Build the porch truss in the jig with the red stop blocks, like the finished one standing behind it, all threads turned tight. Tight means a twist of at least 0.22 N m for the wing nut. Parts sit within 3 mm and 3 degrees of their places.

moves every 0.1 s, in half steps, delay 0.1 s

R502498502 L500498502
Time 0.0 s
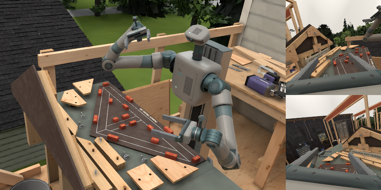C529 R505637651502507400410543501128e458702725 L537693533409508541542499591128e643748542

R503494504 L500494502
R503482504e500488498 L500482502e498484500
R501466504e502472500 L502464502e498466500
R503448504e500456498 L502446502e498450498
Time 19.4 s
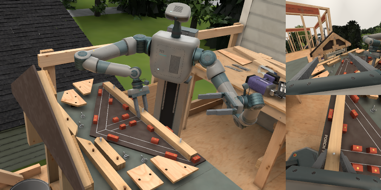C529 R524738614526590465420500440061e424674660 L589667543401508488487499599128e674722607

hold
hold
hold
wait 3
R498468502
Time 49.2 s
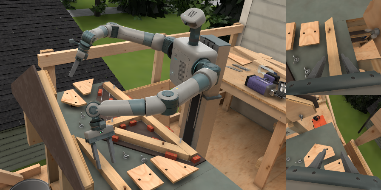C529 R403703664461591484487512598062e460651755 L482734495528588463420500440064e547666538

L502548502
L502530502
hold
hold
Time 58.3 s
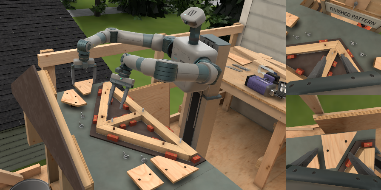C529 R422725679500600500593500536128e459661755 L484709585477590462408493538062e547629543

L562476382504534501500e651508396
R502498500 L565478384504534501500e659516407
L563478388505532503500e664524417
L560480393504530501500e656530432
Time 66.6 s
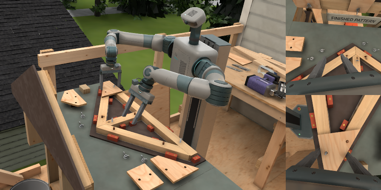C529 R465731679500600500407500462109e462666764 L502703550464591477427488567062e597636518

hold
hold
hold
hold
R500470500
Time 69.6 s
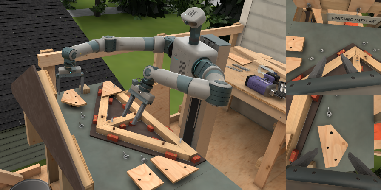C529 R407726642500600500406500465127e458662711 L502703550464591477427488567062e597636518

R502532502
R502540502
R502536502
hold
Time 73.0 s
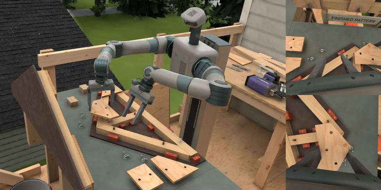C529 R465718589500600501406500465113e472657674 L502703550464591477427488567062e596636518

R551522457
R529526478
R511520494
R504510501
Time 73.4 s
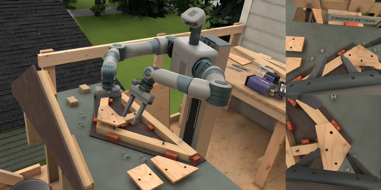C529 R472722583500600500406500465113e476660668 L502703550464591477427488567062e596636518

hold
hold
hold
hold
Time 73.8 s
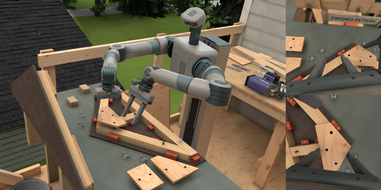C529 R472722583500600500406500465113e476660668 L502703550464591477427488567062e596636518

hold
R501496506
hold
hold
hold
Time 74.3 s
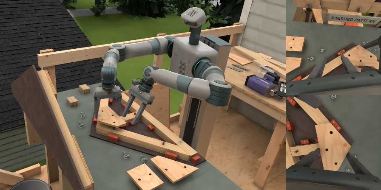C529 R472722583500600500406500465113e476660668 L502703550464591477427488567062e596636518

hold
R500506502
R498514500
R498520500
R500520502
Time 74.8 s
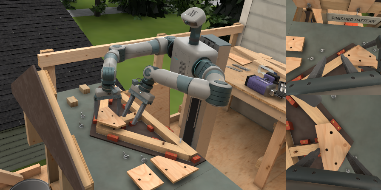C529 R471725583500600500406500465113e476661668 L502703550464591477427488567062e596636518

R500522502
R503522504
R503522504
R503520504
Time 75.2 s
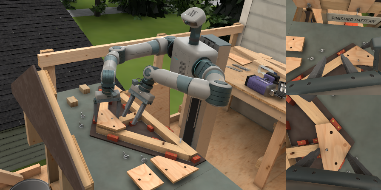C529 R471729583500600500406500465113e476664668 L502703550464591477427488567062e596636518

R500512502
R500504502
hold
hold
R501500504500500500515
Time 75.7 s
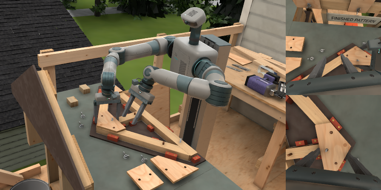C529 R471731583500600500406500465113e476665668 L502703550464591477427488567062e596636518

hold
hold
hold
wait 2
R501468504498502500500 L526496480506480503540
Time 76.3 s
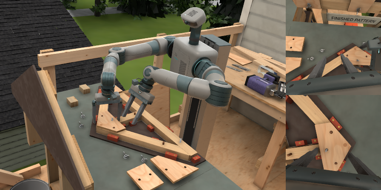C529 R471731583500600500406500465128e476665668 L502703550464591477427488567062e596636518

R495440505496506501500 L550496455511460505540
R477412511488520502500 L577498429515436506540
R458406518478536501500 L591502415517424508526
R433414529466554505500 L598508410519416505500e588528492
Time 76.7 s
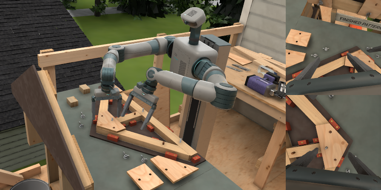C529 R469721584499600496404498472128e473659673 L511703541468591475413482546128e608640516

R414428536461566509500 L600512409519414503500
R408440539460570514500 L602518409518414500500
R412446536462566515500 L604522409520414497500
R425456531468556517500 L605530411523414495500
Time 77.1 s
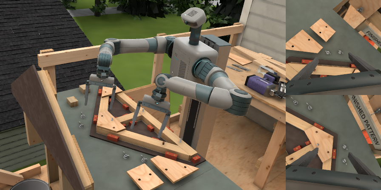C529 R454709589487596476401490512128e463656692 L528706525480594472403478494128e624646516

R441464524476544515500 L603536415527414494500
R464478517485528510500 L598544420533416491500
R483488510 L593550427537420493500
L578556439534432495500
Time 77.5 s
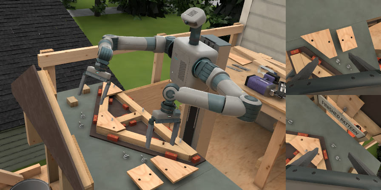C529 R445703593473591468408486537128e461655699 L546713510496599484419487443128e635652516

L562560453528446498500
L539554472516466500500
R501498504 L520544487508482499500
L506526497
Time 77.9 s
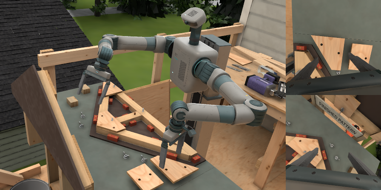C529 R444703593472591468409485538128e461655699 L556723501500600500440500420128e640656517

hold
hold
hold
hold
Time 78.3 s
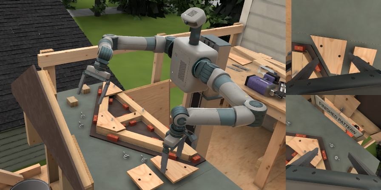C529 R444703593472591468409485538128e461655699 L556726501500600500441500419128e640657517

hold
L501496504
hold
L501496504
L501496504
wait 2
L501514504
L501530504e490496499
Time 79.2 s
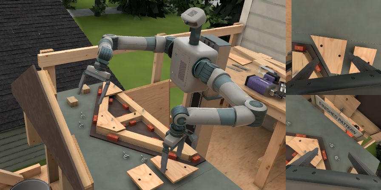C529 R444703593472591468409485538128e461655699 L556726501500600500441500419128e640657517

L503540504
L502534502
L502522502
hold
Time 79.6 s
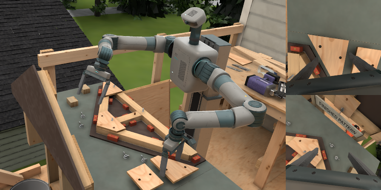C529 R444703593472591468409485538128e461655699 L556733501500600500441500419128e640657517

hold
L501496504500500500460
L501496504500500500460
L501496504500500500460
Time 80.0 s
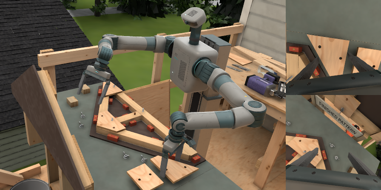C529 R444703593472591468409485538128e461655699 L556733501500600500441500419110e640657517

L500496502500500500490
L500496502500500500490
L500496502500500500490
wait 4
L503464504
L503432506500504500500
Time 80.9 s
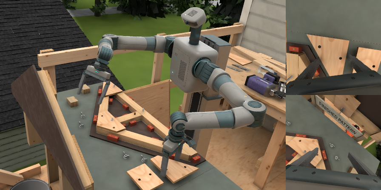C529 R444703593472591468409485538128e461655699 L556732501500600501441501419109e640657517

L504410516500526500500
L510414529500554500500
L511438539500576500500
L514468544500588500500
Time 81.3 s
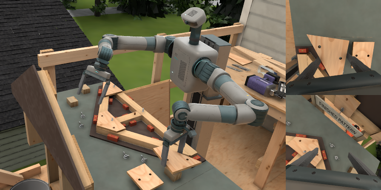C529 R444703593472591468409485538128e461655699 L557718505500600500422500437109e642655518

L515488546500594500500
L515496546500596500500
L513496549500596500500
L513496549500596500500
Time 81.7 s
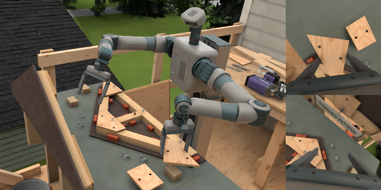C529 R444703593472591468409485538128e461655699 L559717512500600500401500483109e644656518

L515498548500596500500
L515498548500596500500
L515498548500596500500
L515496548500596500500
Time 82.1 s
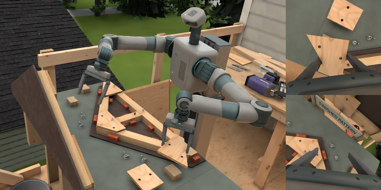C529 R444703593472591468409485538128e461655699 L562717521500600500412500547109e647657519

L515496546500596500500
L515496546500596500500
L513496549500596500500
L513498549502596500500
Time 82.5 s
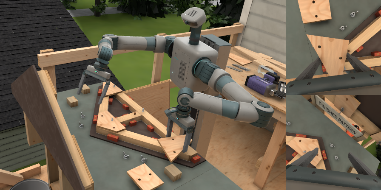C529 R444703593472591468409485538128e461655699 L564717527500600500446500584109e648658520

L513498549502596500500
L515496546500596500500
L515496546500596500500
L515498546500596500500
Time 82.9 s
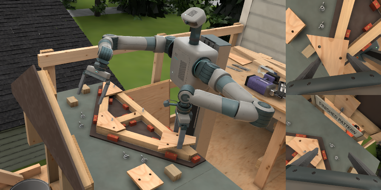C529 R444703593472591468409485538128e461655699 L566717536500600500509500600109e649658520

L512504545500588500500
L511512539500574500500
L508522527500552500500
L506528517500532500500
